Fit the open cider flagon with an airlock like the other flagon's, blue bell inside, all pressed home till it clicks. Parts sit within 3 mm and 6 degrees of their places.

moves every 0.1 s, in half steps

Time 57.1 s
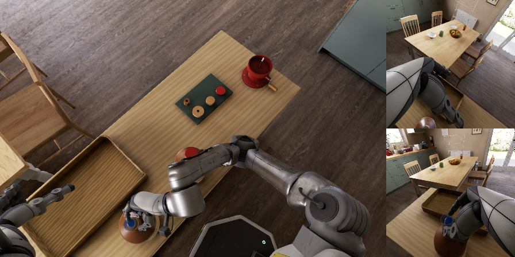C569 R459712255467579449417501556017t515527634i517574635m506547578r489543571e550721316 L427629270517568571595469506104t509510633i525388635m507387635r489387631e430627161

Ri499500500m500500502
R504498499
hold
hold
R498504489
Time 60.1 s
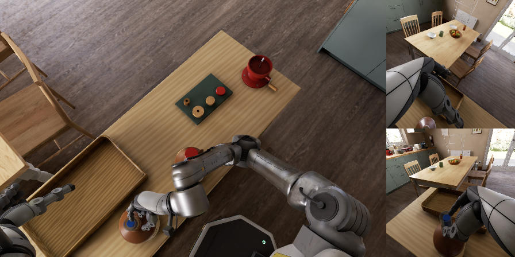C569 R461712255467579449417502556018t515527634i516574636m507547580r489543571e551721316 L427629270517568571595470506104t509510633i525388635m507387635r489387631e430627161

R495504489
R492510481
R492514481
R494516484
R497516492
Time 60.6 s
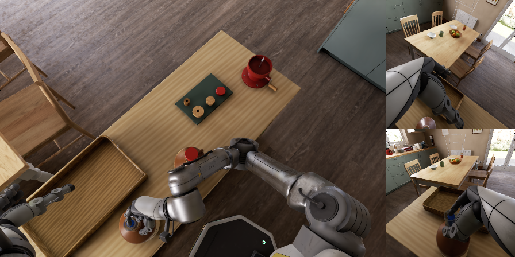C569 R459715252467580449417502556018t515527634i516574636m507547580r489543571e550723314 L427629270517568571595470506104t509510633i525388635m507387635r489387631e430627161

R501514497
R496508498
R491504497
R491498497i499502500
R496492498
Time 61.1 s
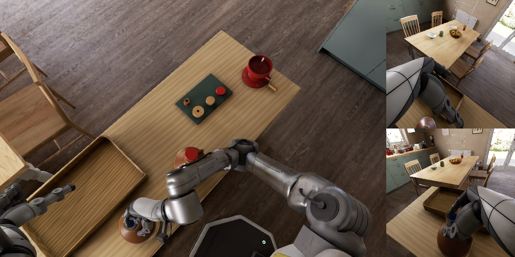C569 R457716251467579449417501556017t515527634i517573635m507547580r489543571e549723313 L427629270517568571595470506104t509510633i525388635m507387635r489387631e430627161

R505484504e496498501
R514476510
R521476517
R523482520
R517492515
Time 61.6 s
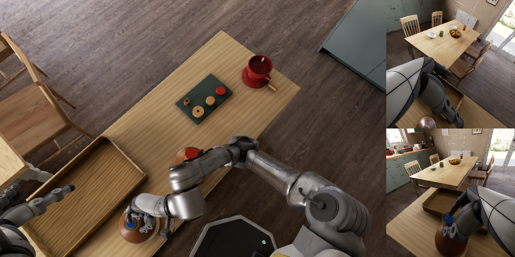C569 R460712254467579449417501556018t515527634i516575635m507547580r489543571e550721316 L427629269517568571595470506104t509510633i525388635m507387635r489387631e430627161

hold
hold
hold
R508504516t499497500i500502500
R518512538500502500500t499494500i500506500e543506517
